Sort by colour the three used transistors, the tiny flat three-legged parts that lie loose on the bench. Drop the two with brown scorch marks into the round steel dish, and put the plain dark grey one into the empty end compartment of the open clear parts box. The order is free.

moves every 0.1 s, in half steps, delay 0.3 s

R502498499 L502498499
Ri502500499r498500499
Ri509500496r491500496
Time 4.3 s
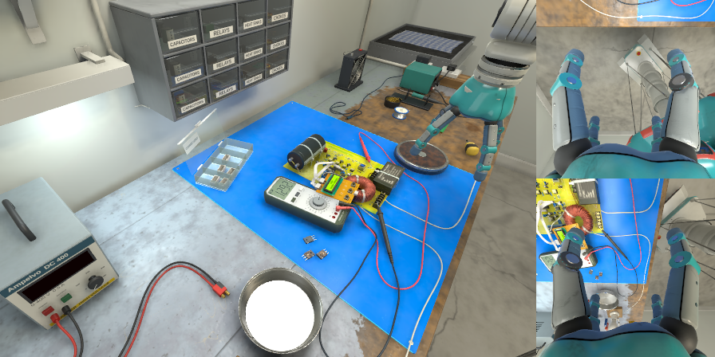C542 R586570351500600499509499400126t500427623i572500623m500572623r428500623e634526406 L581554263500600500491500600126t500573623i573500623m500427623r427500623e594492192

Ri512500494r488500494
Ri519500488r481500488
Ri515500490r485500490
Ri511500492r489500492
Ri506500495r494500495
hold
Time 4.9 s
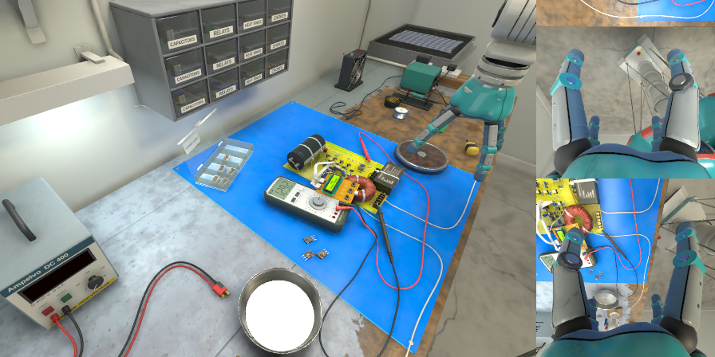C542 R586570351500600499509499400126t500427623i584500618m500572623r416500618e634526406 L581554263500600500491500600126t500573623i573500623m500427623r427500623e594492192

Rt500501500i502500498m500499500r498500498
R490496499t500509500m500491500
R474496494500496500500t500512500m500488500
R457498487500494500500t500511500m500489500e454520486
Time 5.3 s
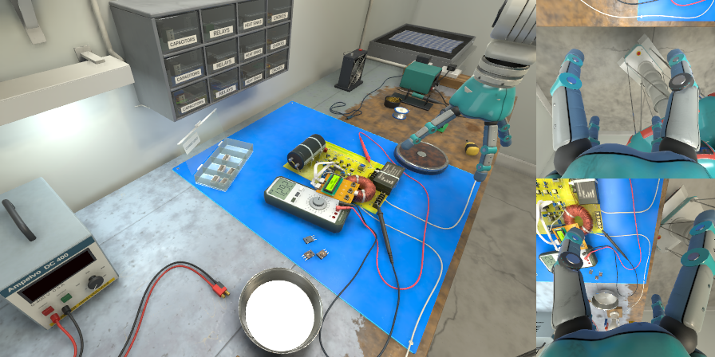C542 R586570351500600499509499400126t500427623i595500610m500572623r405500610e634526406 L581554263500600500491500600126t500573623i573500623m500427623r427500623e594492192

R442498482500492500500t500508499m500490499e440516478
R434496479500490500500t500506500m500490500e435516474
R431496478500490500500t500505500m500489500e435506469
R428494480501490502500t500506500m500488500e439502467
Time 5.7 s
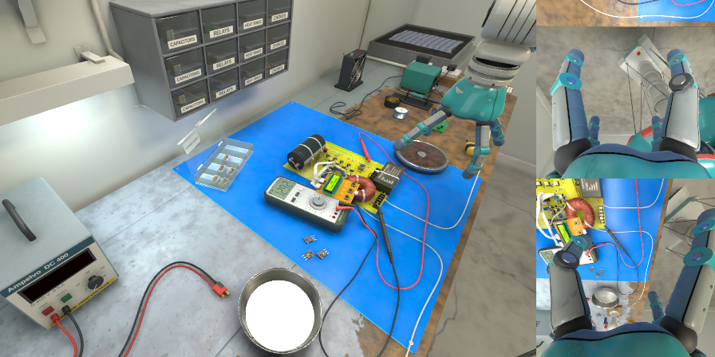C542 R581570350500600499511499401109t500439623i596500608m500561624r404500608e628529404 L581554263500600500490500600126t500573623i573500623m500427623r427500623e594492192

R430494481499490503500t500507500m500489498e446498468
R432496480498490501500t500508500m500489495e446500464
R432496480500490500500t500508500m500488491e448500463
R429496479500492500500t500508499m500487490e447496458
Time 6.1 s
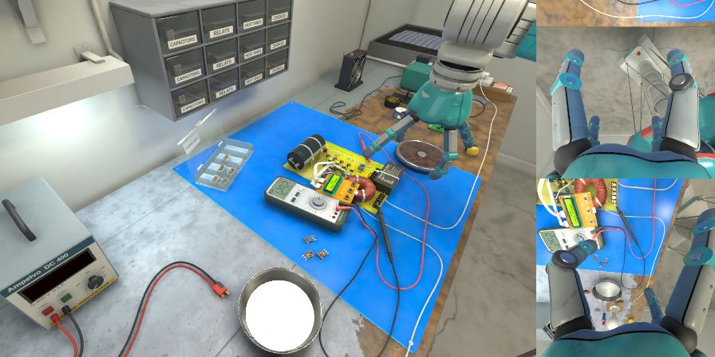C542 R565569345500600500519500402090t500446623i596500608m500549623r404500608e613531398 L581554263500600500491500600126t500573623i573500623m500427623r427500623e594492192

R429496479500492500500t500507497m500489493e452498458
R430496481501490502500t500509493m500489496
R432498480501490502500t500511490m500490498 L503498501
R437494480499490503500t500512491m500494499
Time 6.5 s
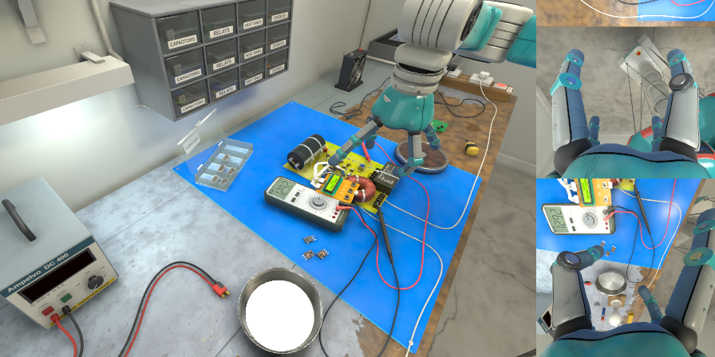C542 R549569341501600500526499403064t500456623i596500608m500533615r404500608e602531389 L581554263500600500491500600126t500573623i573500623m500427623r427500623e594492192

R445496482498492501500t500509494m500495499
R457496487500494500500t500507498m500497500
R468496492501496502500t500505499m500498500
R481496494t500505500
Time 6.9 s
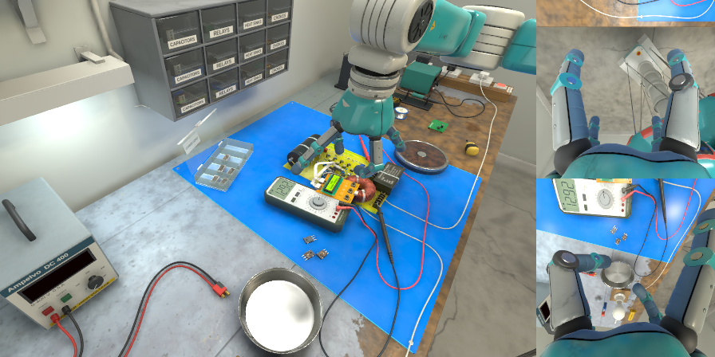C542 R534568337500600500533500406040t500469613i596500608m500522611r404500608e591531379 L581554263500600500491500600126t500573623i573500623m500427623r427500623e594492192

Rt500505500
Rt500504499i499500501m500496498r501500501
Rt500502500i501500500m500499500r499500500
Rt500502498i499500501m500495497r501500501
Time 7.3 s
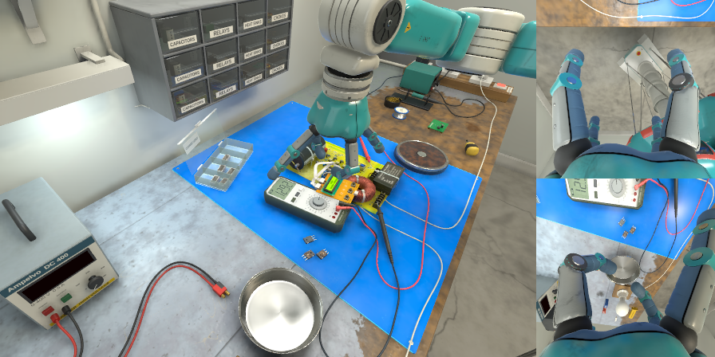C542 R526568334500600500537500407030t500477611i596500608m500520611r404500608e586530372 L581554263500600500491500600126t500573623i573500623m500427623r427500623e594492192

Rt500500501i501500500m500502501r499500500
hold
Rt500500501r499500499
Ri501500499
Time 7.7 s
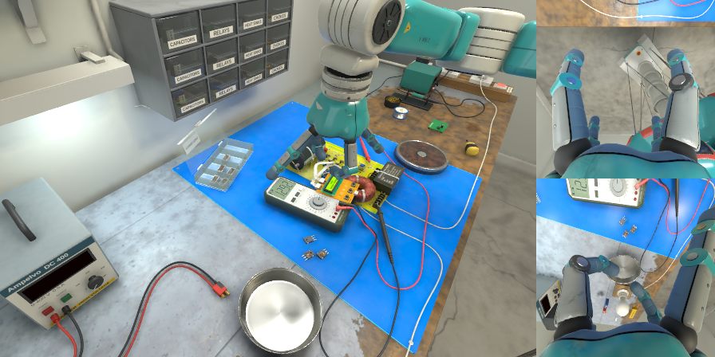C542 R526568334500600500537500407024t500480611i597500608m500517610r403500608e586530372 L581554263500600500491500600126t500573623i573500623m500427623r427500623e594492192

hold
hold
R503494501
hold
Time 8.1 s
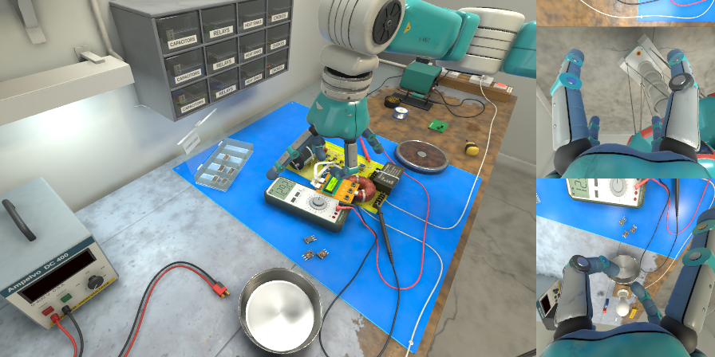C542 R526568334500600500536500407026t500480611i596500608m500519611r404500609e586530372 L581554263500600500491500600126t500573623i573500623m500427623r427500623e594492192

hold
hold
R502498499
R502504499e500506500 L503504501e497510499
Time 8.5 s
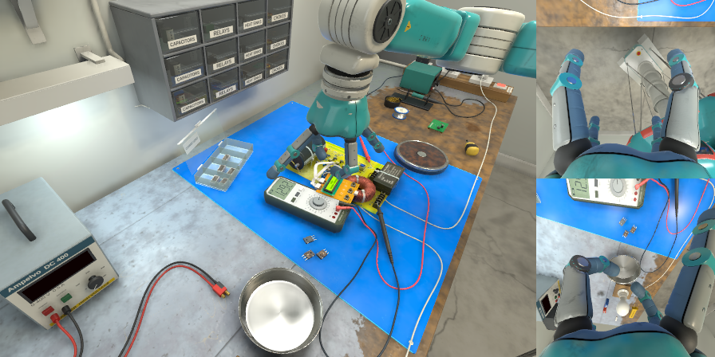C542 R526568334500600500536500407026t500481611i597500608m500519611r404500609e586530372 L581554263500600500491500600126t500573623i573500623m500427623r427500623e594492192

R503512501e500514500 L503512501e495524498
R503522501e499522503 L502522499e495536498
R502530499e499532503 L500530500e495546498
R502538499e498540501 L501538502e495552498
